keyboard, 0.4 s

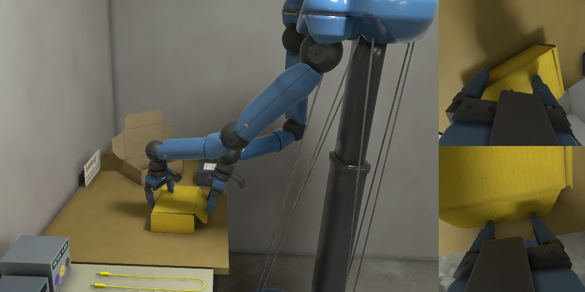R -5 744 1371, -30 95 1, 4 0 100, 80. L -197 717 1365, 3 96 28, 63 -24 74, 93. Base. Camera 798, 1 34 94, 100 -4 0

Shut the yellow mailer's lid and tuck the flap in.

R> d2 f20 l2 L> r4 i1
